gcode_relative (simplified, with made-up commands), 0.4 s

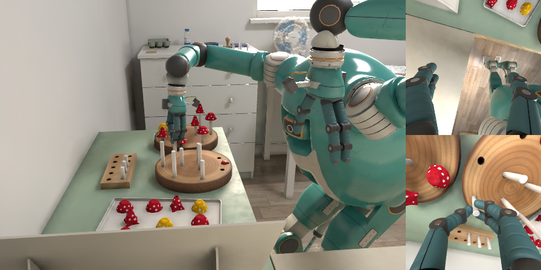R 489 -178 95, 9 4 -99, -24 97 2, 1, tips 0 -9 145, 12 9 146, -12 10 146. L 296 325 263, 0 0 -100, 0 -100 0, 126, tips 0 75 145, 12 -74 147, -12 -74 147. Base. Camera 677 874 528, -24 -90 -37, -96 27 -1

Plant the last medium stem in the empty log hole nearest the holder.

T1 G91 G1 X-0.1 Y0.0 Z-9.1 A0.0 B0.0 C0.0 S0.0
